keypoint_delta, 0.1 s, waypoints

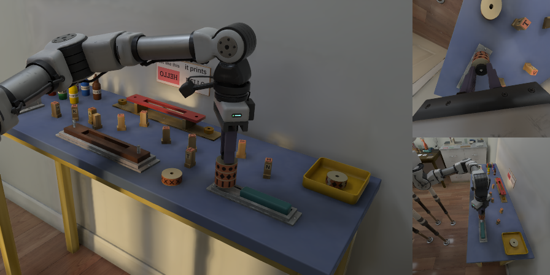R 61 384 711, 1 100 -1, -14 1 99, 25. Camera 475, 2 44 90, 100 -5 0

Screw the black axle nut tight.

R500499500502500475497500525
